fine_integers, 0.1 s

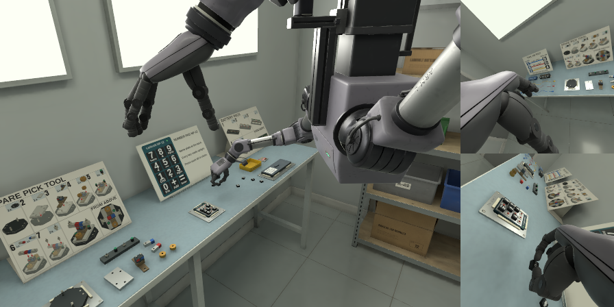R 436 -515 58, 18 -12 -98, 82 57 8, 3, tips 15 33 108, 22 59 110, 5 44 63, -12 43 56, -28 40 51. L 411 317 631, 0 0 -100, -100 0 0, 96, tips 15 12 123, 26 -105 124, 5 -106 125, -16 -106 122, -40 -102 103. Base. Camera 306 742 759, 5 -92 -39, -100 -4 -3
43632,-51523,5830,13623,25853,-355,325,1519,3343,10818,2194,5891,10982,500,4444,6313,-1178,4297,5601,-2768,3986,5111,41084,31683,63089,-22212,22210,19,9600,1503,1196,12310,2592,-10543,12444,500,-10619,12530,-1612,-10641,12165,-3973,-10205,10317,0,0,0

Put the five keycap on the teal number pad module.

45086,-47687,6129,8583,27962,368,48,1640,4024,10525,2194,5191,10585,500,4446,6304,-1165,4301,5594,-2745,3994,5104,41085,31690,63089,-22215,22214,-1,9600,1500,1194,12310,2592,-10539,12445,500,-10616,12531,-1612,-10642,12165,-3973,-10203,10318,3,1,0
